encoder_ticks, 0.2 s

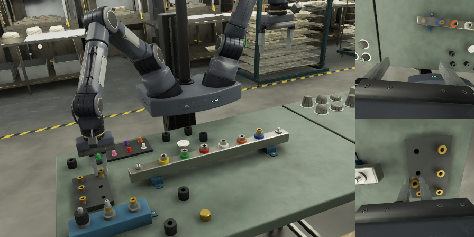R joints 31 43 -5 77 -17 50 -25, 475 -501 902, 0 0 -100, 0 -100 0, 19. L joints -12 7 4 97 -20 82 19, 395 206 1186, 0 0 -100, 0 -100 0, 110. Torso joints 585. Base. Camera 1341 -522 1437, -86 29 -41, 35 93 -7
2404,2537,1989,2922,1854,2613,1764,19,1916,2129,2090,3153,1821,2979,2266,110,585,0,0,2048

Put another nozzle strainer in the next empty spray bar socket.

2343,2482,1981,2981,1845,2627,1820,11,1917,2129,2090,3153,1821,2978,2266,110,585,0,0,2048
